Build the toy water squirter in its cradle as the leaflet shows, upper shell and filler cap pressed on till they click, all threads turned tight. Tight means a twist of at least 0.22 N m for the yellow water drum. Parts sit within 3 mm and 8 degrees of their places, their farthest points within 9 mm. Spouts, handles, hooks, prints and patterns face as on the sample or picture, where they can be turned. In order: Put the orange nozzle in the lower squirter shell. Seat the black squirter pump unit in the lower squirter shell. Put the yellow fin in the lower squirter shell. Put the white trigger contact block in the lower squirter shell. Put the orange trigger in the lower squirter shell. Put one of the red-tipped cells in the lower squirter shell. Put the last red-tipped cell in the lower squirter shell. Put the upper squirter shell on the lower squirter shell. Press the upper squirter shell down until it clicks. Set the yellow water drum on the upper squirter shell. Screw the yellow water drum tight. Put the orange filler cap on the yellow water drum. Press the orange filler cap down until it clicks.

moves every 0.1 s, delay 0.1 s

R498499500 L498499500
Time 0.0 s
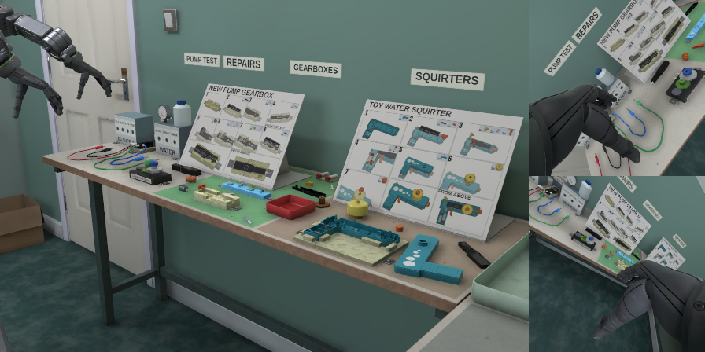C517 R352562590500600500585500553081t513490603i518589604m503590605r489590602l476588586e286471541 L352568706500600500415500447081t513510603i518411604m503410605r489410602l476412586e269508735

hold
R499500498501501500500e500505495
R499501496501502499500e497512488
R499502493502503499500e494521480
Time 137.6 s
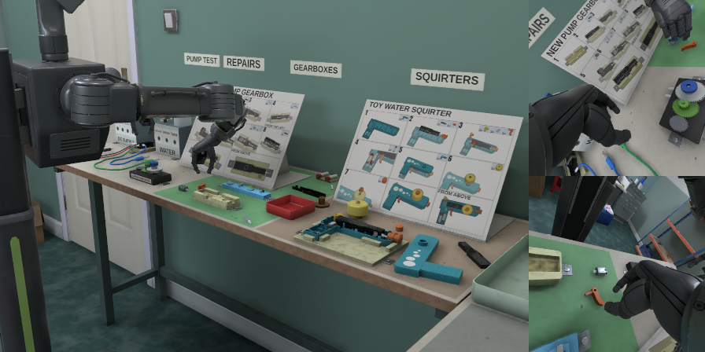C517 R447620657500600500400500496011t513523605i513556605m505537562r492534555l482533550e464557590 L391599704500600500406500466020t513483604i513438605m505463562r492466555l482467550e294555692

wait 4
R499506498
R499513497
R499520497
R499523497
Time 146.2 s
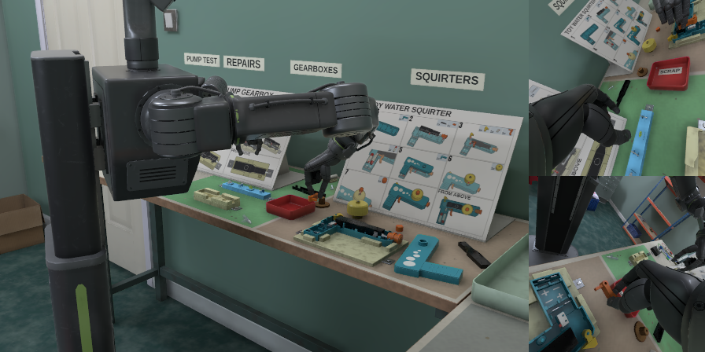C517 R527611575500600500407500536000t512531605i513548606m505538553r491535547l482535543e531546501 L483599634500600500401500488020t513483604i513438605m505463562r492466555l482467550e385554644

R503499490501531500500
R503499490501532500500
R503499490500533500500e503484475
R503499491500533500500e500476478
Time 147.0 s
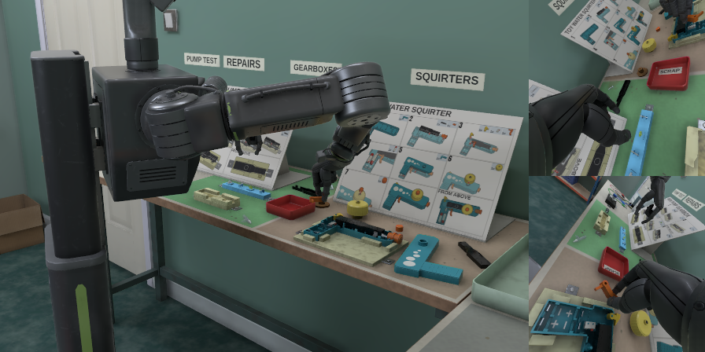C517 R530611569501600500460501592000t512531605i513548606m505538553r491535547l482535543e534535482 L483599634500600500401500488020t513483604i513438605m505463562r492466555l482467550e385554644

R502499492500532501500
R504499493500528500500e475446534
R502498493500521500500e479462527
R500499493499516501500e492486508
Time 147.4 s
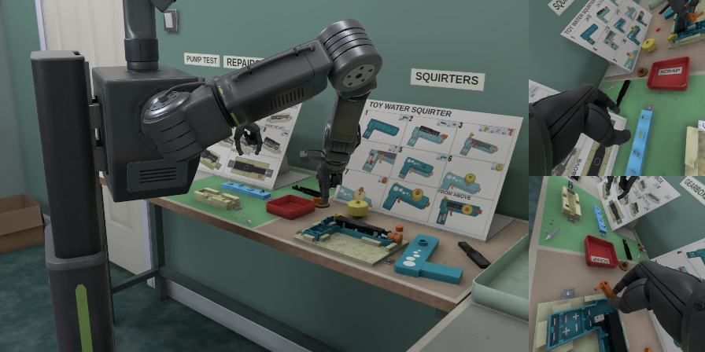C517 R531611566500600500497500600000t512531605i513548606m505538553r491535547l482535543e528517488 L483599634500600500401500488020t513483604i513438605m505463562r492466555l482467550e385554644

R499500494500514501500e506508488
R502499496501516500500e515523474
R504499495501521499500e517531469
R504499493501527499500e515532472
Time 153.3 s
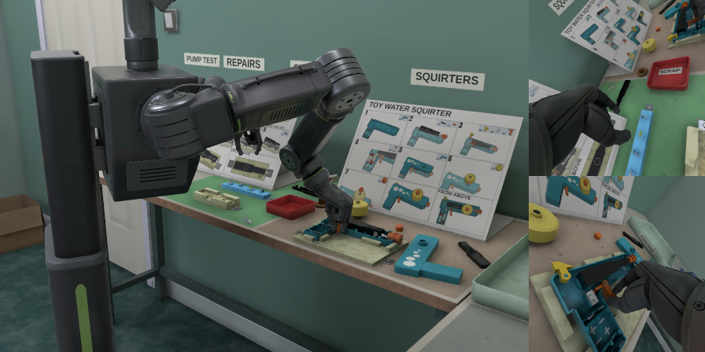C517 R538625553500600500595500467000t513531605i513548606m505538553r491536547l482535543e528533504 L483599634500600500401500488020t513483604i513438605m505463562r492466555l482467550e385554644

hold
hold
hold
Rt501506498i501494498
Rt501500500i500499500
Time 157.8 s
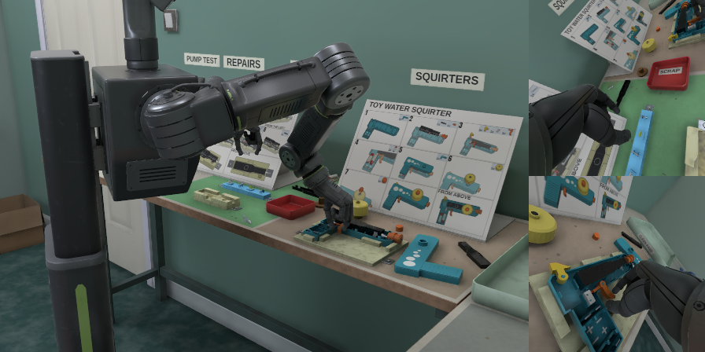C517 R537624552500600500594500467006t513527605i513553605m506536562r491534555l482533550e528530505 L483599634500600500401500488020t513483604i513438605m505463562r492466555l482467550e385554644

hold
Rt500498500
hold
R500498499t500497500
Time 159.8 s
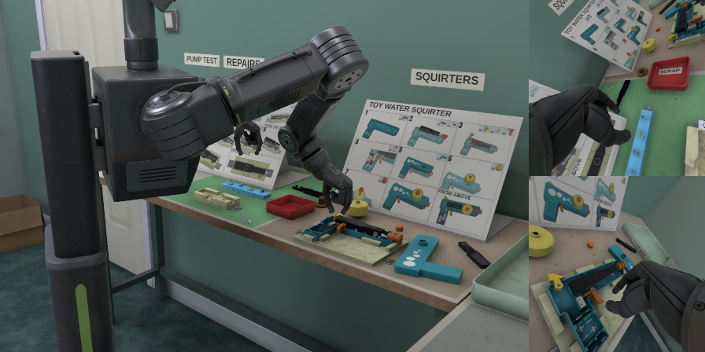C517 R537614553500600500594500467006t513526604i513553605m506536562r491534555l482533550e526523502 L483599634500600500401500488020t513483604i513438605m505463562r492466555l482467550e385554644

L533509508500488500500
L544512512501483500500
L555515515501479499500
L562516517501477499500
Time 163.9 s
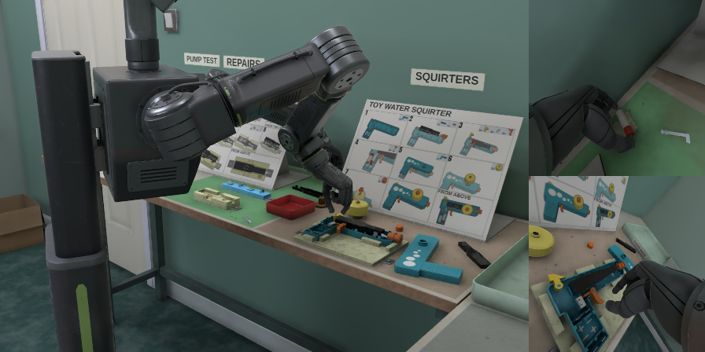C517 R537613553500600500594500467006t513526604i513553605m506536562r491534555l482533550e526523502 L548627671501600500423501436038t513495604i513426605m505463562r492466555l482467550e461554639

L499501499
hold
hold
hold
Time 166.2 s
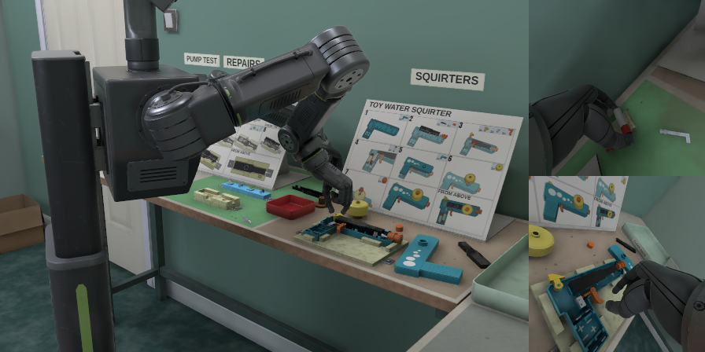C517 R537613553500600500595500467006t513526604i513553605m506536562r491534555l482533550e526523502 L548628671501600500423501436029t513490605i513434605m505463555r492467550l482467545e462555638

R502488483500495500500
R504488468500488500500 Lm500499499r500499499l500499499
R506489452500482500500e504481447
R507489439500477500500e501480430
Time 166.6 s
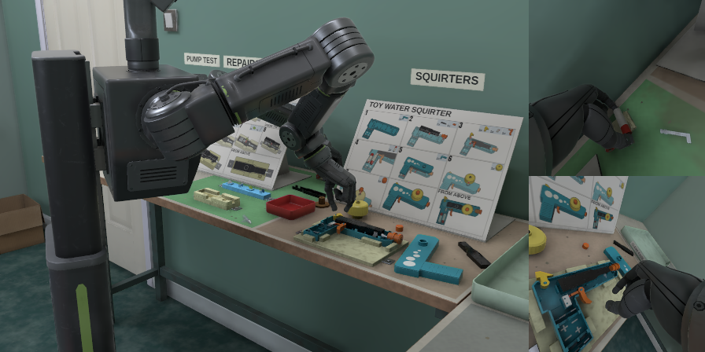C517 R538610546500600500597500476006t513526604i513553605m506536562r491534555l482533550e527519496 L548628671501600500423501436030t513490605i513434605m505463553r492466548l482466544e462555638

R507488432500475501500e498490411
R507488430500473501500e494511388
R507488429500473501500e482534373 Lt500487499r499499499l500499499
R507488429500473500500e462551367
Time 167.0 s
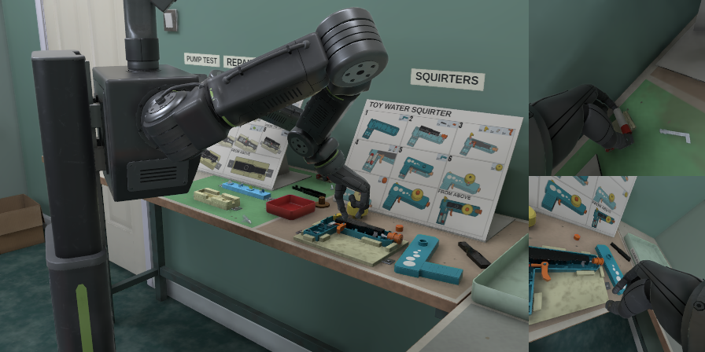C517 R541606522499600500600501507006t513526604i513553605m506536562r491534555l482533550e527515465 L548628671501600500423501436030t513490605i513434605m505462553r492466548l482466543e462555638

R508488429500474499500e441565376
R507489430500474499500e423575392
R507489433499475499500e418573419
R507490439499477499500e425561446
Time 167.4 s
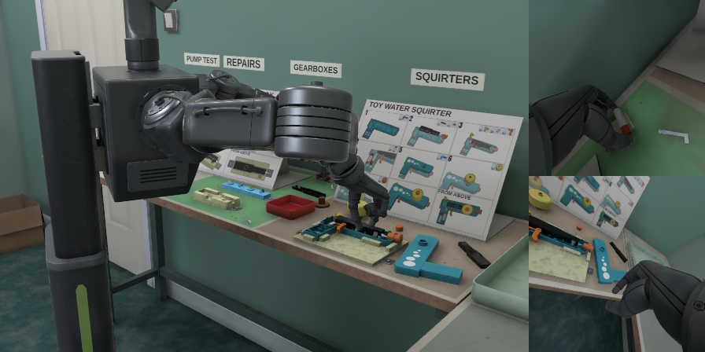C517 R544601498499600501592500539006t512526604i513553605m506536562r491534555l482533550e509536420 L548628671501600500423501436030t512490605i513434605m505462553r491465547l482465542e462555638

R506492450500481499500e443540469
R504494463500486500500e461525484 L499500500
R502496475499491500500e477511491
hold
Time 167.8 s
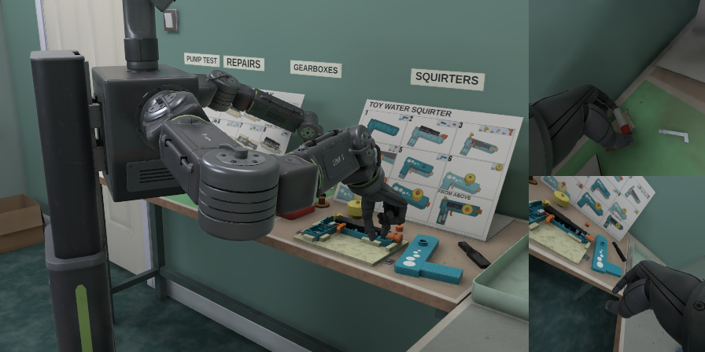C517 R546599481500600501582500558006t512526604i513553605m506536562r491534555l482533550e486554405 L548628671501600500423501436030t512490605i513434605m505462553r491465547l482465542e462555638

hold
hold
hold
L499491500
L499482500
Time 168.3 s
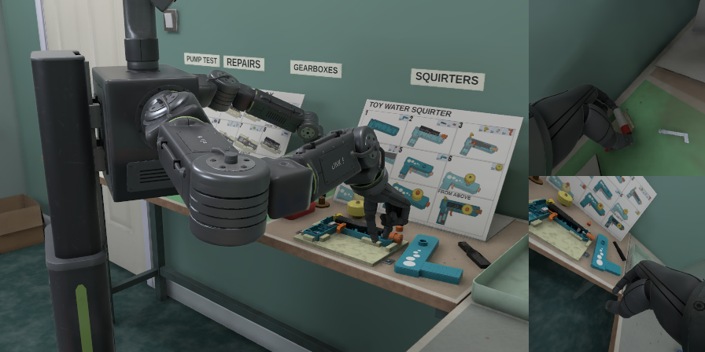C517 R546598479500600500580500560006t512526604i513553605m506536562r491534555l482533550e483555404 L548628671500600500423501436030t512490605i513434605m505462553r491465547l482465542e462555638

L499473499
L498469498
L496466494
L494466486
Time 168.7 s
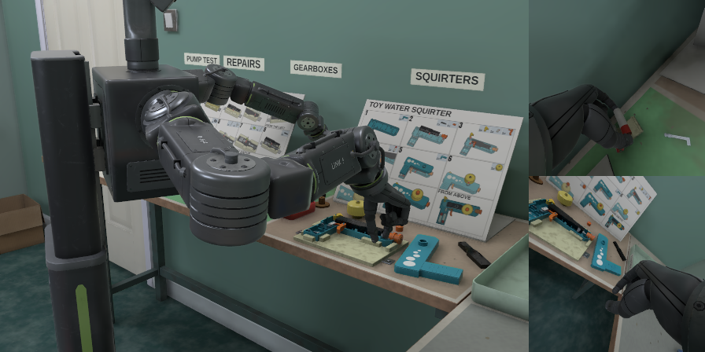C517 R546598479500600500580500560006t512526604i513553605m506536562r491534555l482533550e483555404 L548619670501600501423501436030t512490605i513434605m505462553r491465547l482465542e460551640

L489474469500499500500
L484485452
L479493441500498500500
L478497435e490487504
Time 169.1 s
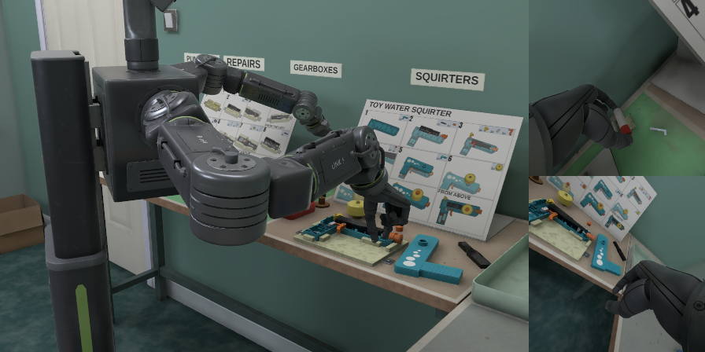C517 R546598479500600500580500560006t512526604i513553605m506536562r491534555l482533550e483555404 L544611659501600501424501435030t512490605i513434605m505462553r491465547l482465542e454544643

L477499433499498501500
L477500432
L477500432499498501500
L477500432
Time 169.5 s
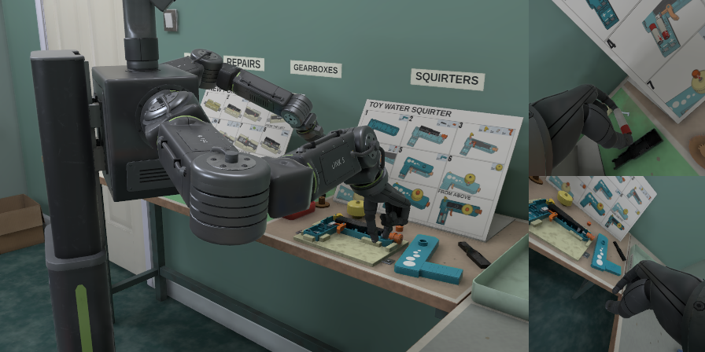C517 R546598479500600500580500560006t512526604i513553605m506536562r491534555l482533550e483554404 L536611635501600501425501434030t512490605i513434605m505462553r491465547l482465542e451541644

L478500432e517497491
L480500431499499501500e525496486
L483500430499498501500e535485477
L487501429e544476466
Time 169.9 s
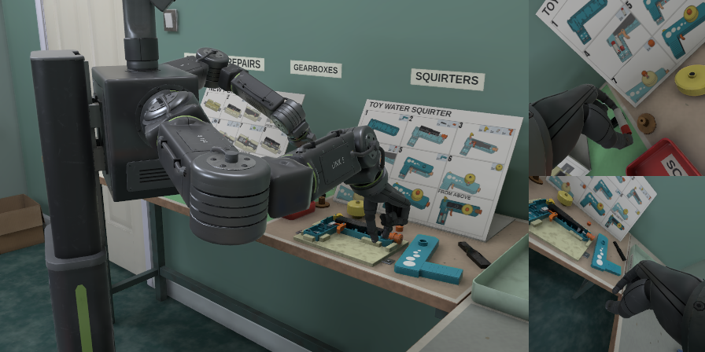C517 R546598479500600500580500560006t512526604i513553605m506536562r491534555l482533550e483554404 L529610612500600501426501432030t512490605i513434605m505462553r491465547l482465542e455540642

L491501429499498501500e549470456
L494500430500498500500e551467444
L498499430500497500500e549466435
L501499431e544470428
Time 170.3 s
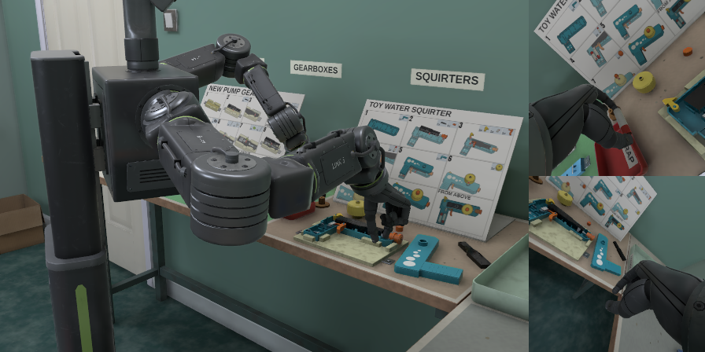C517 R546599479500600500580500560006t512526604i513553605m506536562r491534555l482533550e483555404 L526611586500600500428501430030t512490605i513434605m505462553r491465547l482465542e471530628

L503499431499497501500e537483431
L503501433e530502443
L502509442499498500500e525517455
L501517455
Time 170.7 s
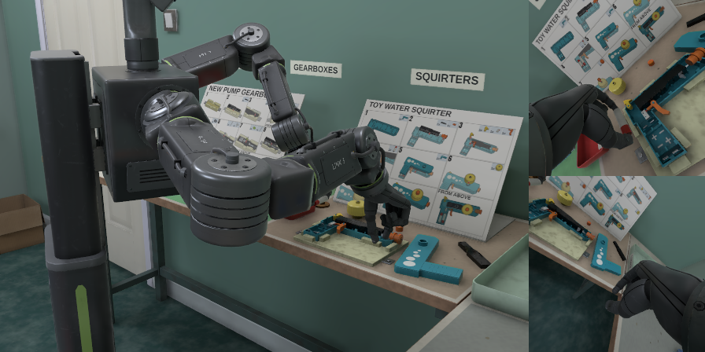C517 R546599479500600500580500560006t512526604i513553605m506536562r491534555l482533550e483555404 L528611562500600500431500428030t512490605i513434605m505462553r491465547l482465542e486523604

L500520473
L500518487e509523489
L499513497
L499508500500500500500
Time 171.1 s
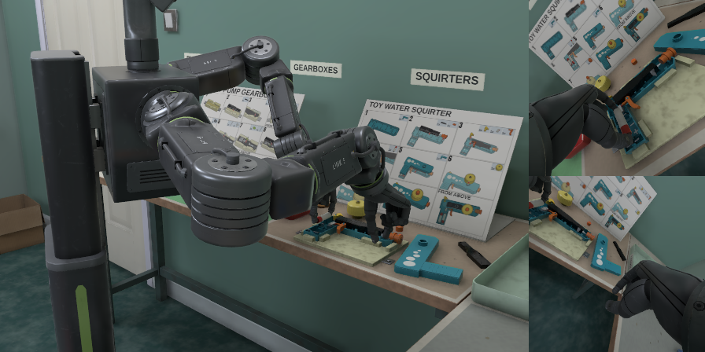C517 R546599479500600500580500560006t512526604i513553605m506536562r491534555l482533550e484555405 L528618553500600500431500427030t512490605i513434605m505462553r491465547l482465542e491531595

hold
hold
hold
hold
hold
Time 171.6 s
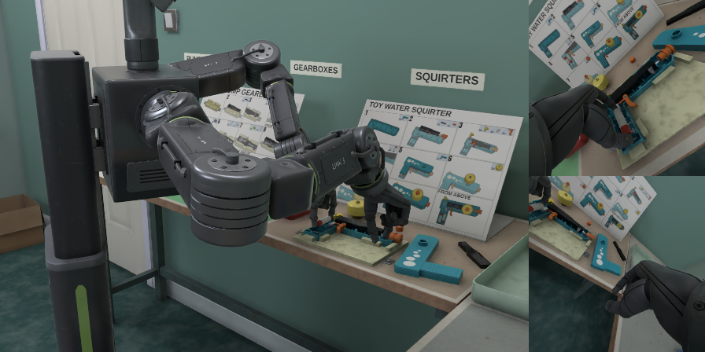C517 R546599479500600500580500560006t512526604i513553605m506536562r491534555l482533550e483555404 L528619553500600500431500427030t512490605i513434605m505462553r491465547l482465542e492533595

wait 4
L499500502
hold
L498500502
hold
hold
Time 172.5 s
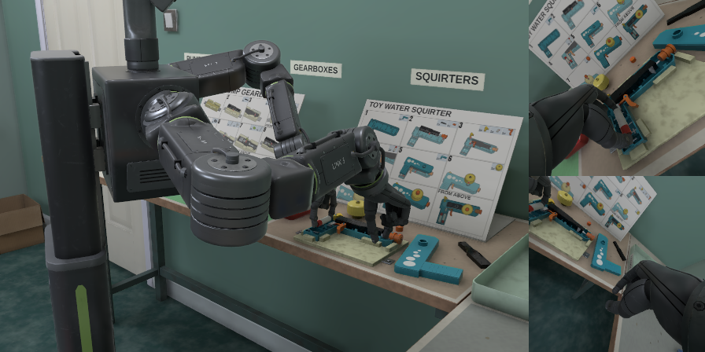C517 R546599479500600500580500560006t512526604i513553605m506536562r491534555l482533550e483555404 L528620553500600500431500427030t512490605i513434605m505462553r491465547l482465542e492533595

hold
L499503501500499500500
L499507501499498499500
L499508501
L499507501
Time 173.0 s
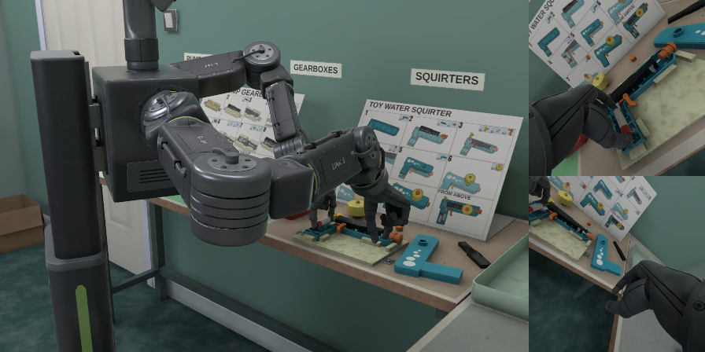C517 R546599479500600500580500560006t512526604i513553605m506536562r491534555l482533550e483555404 L528621553500600500432500427030t512490605i513434605m505462553r491465547l482465542e492534595

L499504501500499500500e501508501
hold
hold
hold
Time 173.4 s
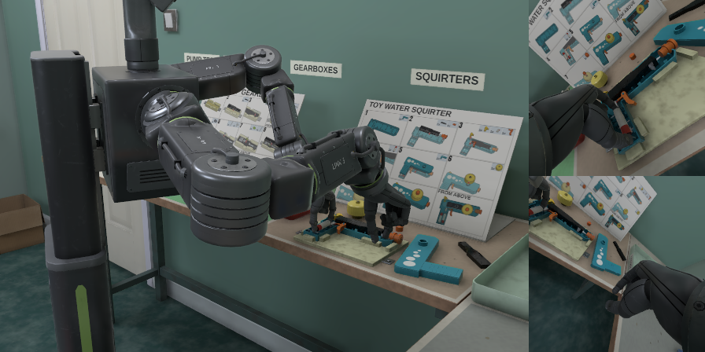C517 R546599479500600500580500560006t512526604i513553605m506536562r491534555l482533550e483555404 L528623553500600500433500426030t512490605i513434605m505462553r491465547l482465542e492537595

L499500500
hold
hold
hold
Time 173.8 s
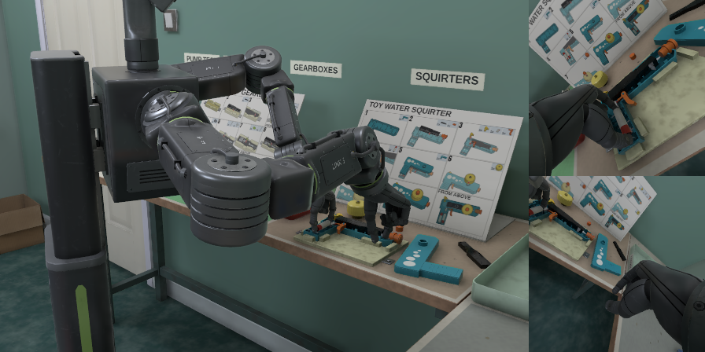C517 R546599479500600500580500560006t512526604i513553605m506536562r491534555l482533550e483555404 L528623553500600500433500426030t512490605i512434605m505462553r491465547l482465542e492537595

Lt500490499i501509500r500499500
Lt500497500i500503500
Lt500501500i500499500r500501500
Lt500502500r500501500
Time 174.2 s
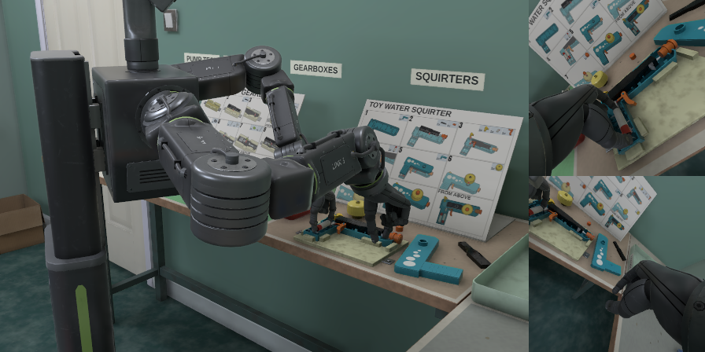C517 R546599479500600500580500560006t512526604i513553605m506536562r491534555l482533550e484555404 L528623553500600500433500426030t512490605i512433605m505462553r491464547l482465542e492537595

Lt500502500i500498500
Lt500502500i500498500
Lt500502500i500498500
hold
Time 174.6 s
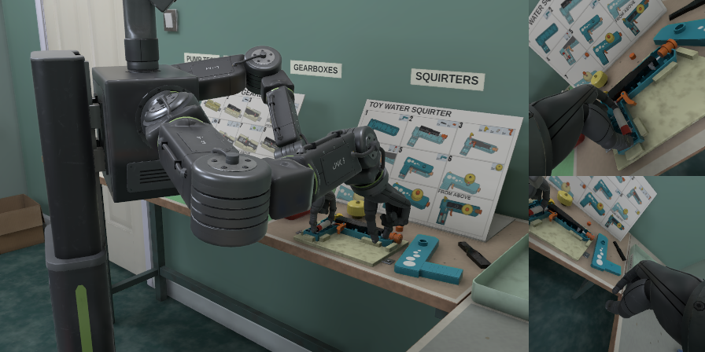C517 R546599479500600500580500560006t512526604i513553605m506536562r491534555l482533550e484555404 L528623553500600500433500426034t512493605i512431605m505462553r491465547l482465542e492537595

Li500498500m500500502r500500501l500500501
Lt501500500m500501505r500501505l501502502
L499498501t501499500m500501506r500500504l500501504
L499494501m500501506r500500503l500501503
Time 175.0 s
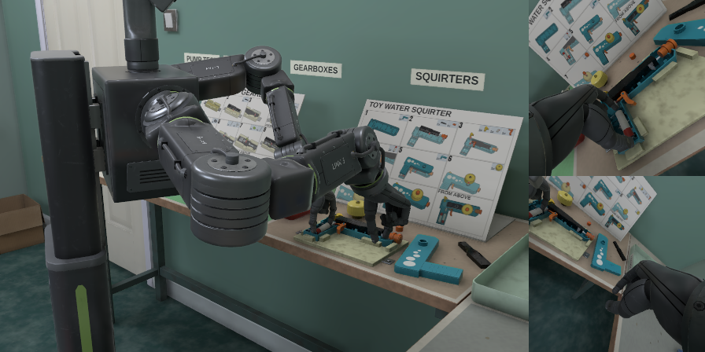C517 R546599479500600500580500560006t512526604i513553605m506536562r491534555l482533550e483555404 L528623553500600500433500426036t512494605i512429605m505463555r491466548l482465543e492537595

L499490500r500500502
L499487500l500500501e498487499
L499487500m500500502r500500502l500500501e498484496
L498491501l500500501e499488495
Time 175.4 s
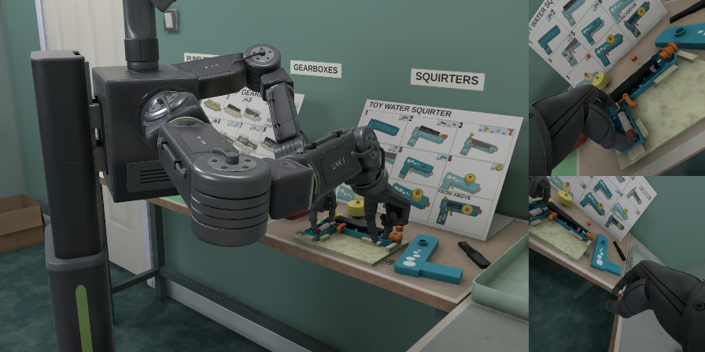C517 R546599479500600500580500560006t512526604i513553605m506536562r491534555l482533550e483555404 L528620553500600500433500426035t512493605i512429605m505464561r491466552l481466546e492535596

Lr500500502l500500501
Ll500500501
Lr500500502l501500501
Ll501500501
L499499500t500498500i500503500l501501502
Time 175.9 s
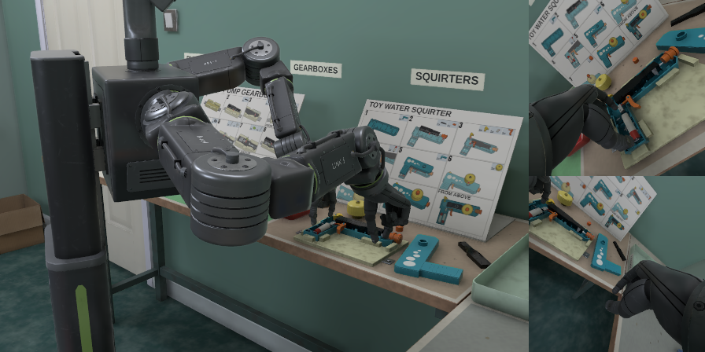C517 R546599479500600500580500560006t512526604i513553605m506536562r491534555l482533550e483554404 L528618553500600500433500426035t512493605i512429605m505464562r491466555l482466548e491531595

Lt500493500i500509500
Lt500489500i500512500
Lt500489500i500511500
Lt500491500i500505500
